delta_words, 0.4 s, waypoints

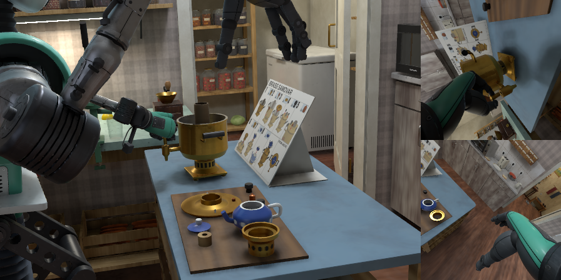R 65 79 752, 0 100 0, 91 -1 42, 96, tips 15 -12 123, 21 106 124, 4 106 125, -13 107 122, -28 104 102. L -168 403 1554, -7 49 87, -99 -16 1, 4, tips 16 -33 124, 16 -59 125, 6 -45 62, -10 -43 56, -22 -42 51. Base. Camera 546, -1 26 97, 100 5 0

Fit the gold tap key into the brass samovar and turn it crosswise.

R right 0 L left 1 down 2 tipaway 0 close 4t501491498i501508497m500500500r500500500l500500500 B500500500
